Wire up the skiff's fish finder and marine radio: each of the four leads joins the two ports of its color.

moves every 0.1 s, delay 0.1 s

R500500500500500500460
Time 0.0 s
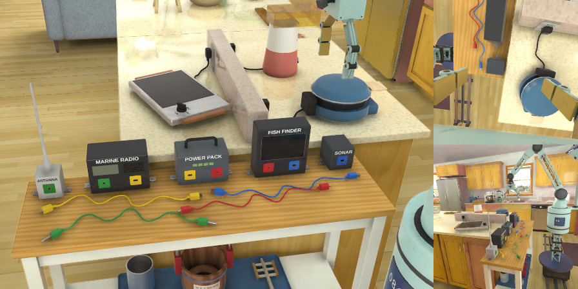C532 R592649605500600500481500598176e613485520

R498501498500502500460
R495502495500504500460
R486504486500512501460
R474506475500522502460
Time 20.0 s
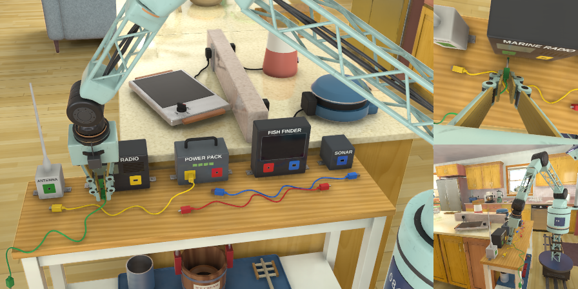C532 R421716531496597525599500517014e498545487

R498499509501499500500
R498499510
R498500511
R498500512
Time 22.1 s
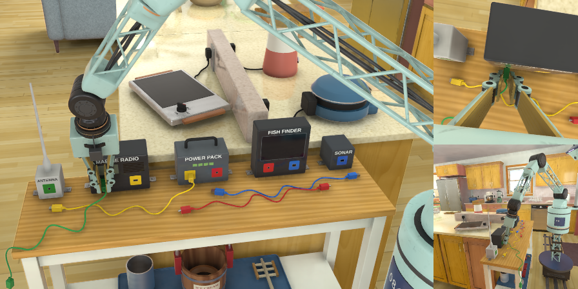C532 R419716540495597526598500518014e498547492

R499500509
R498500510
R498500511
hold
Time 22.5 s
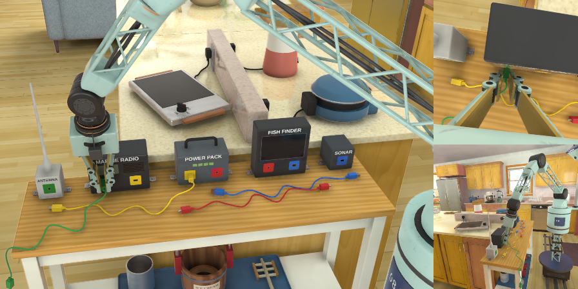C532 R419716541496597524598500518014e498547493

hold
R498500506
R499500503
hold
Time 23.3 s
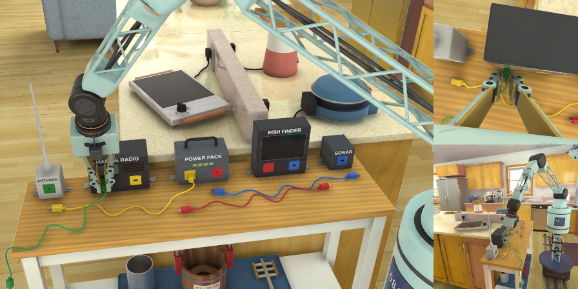C532 R419716541495597525598500518014e499547493

R501500500501501500514
hold
hold
hold
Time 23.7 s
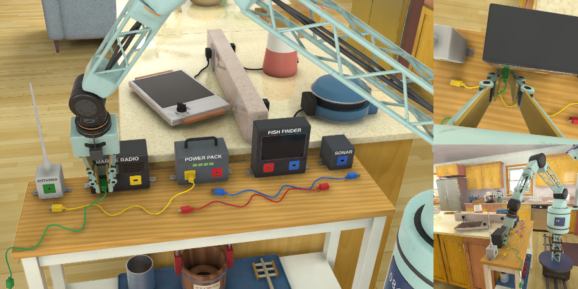C532 R419716541495597526598500517028e498547493

R499499499
R500496498
R500492496500499500500
R500484490500497500500
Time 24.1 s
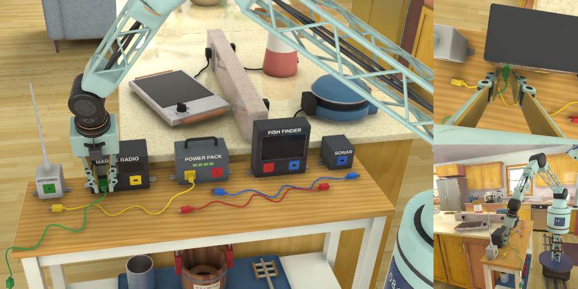C532 R419715540495596526598500518028e499547492

R498479483500493499500
R492481478500482499500
R484487478500473499500
R481494483499470500500
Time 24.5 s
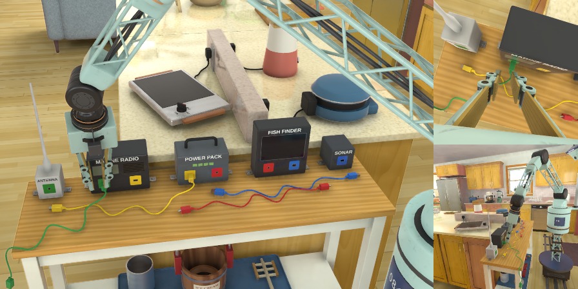C532 R417707533490596525593500537028e501540488

R480499488499470500500
R481501493499472500500
R481501494499474501500
R483500496499475501500
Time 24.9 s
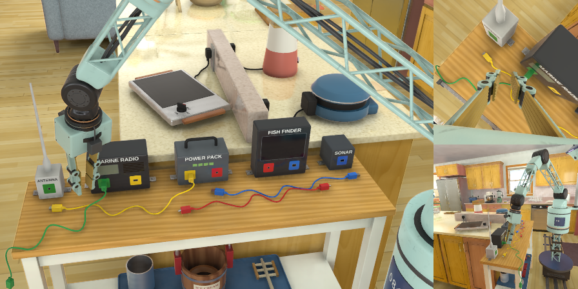C532 R408706528482597519569499573028e501540487

R483501496499475501500
R482502497499475501500
R482502499499475501500
R482501500499475501500
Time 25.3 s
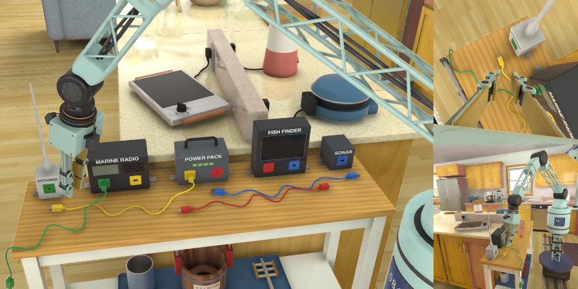C532 R400707526477597510537499593028e500542490

R482505501499475501500
R482509502499475501500
R486512503499482501500
R492511502499490501500
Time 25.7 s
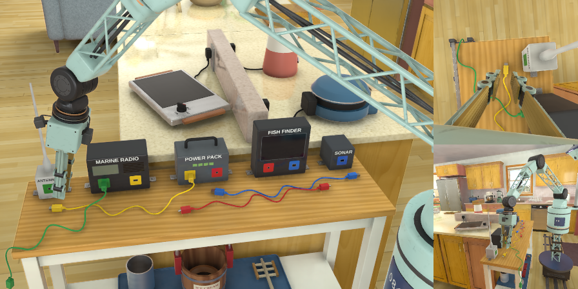C532 R392709527475597501501500600028e498549495

R497508500500496501500
R500504500
R501502500
R500501501500500501500
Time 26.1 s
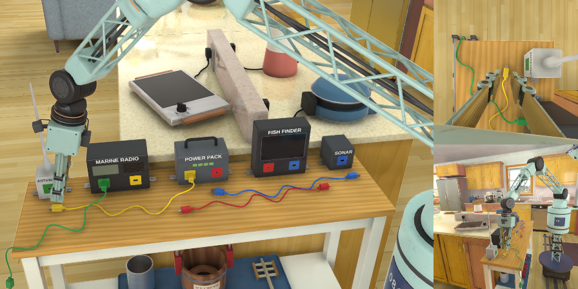C532 R391712527475597499495500600028e496553497

hold
hold
R500506500
R500513499
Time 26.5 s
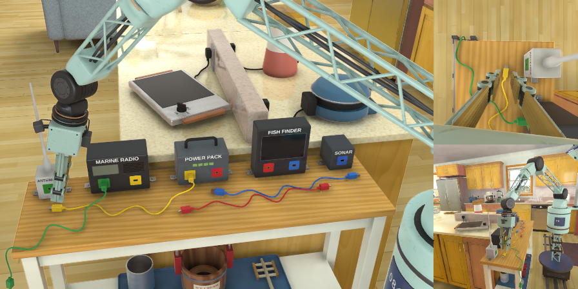C532 R391712528474597499495500600028e496553497

R500520499500500500503
R500522500
R500516500
R500509500500500500469
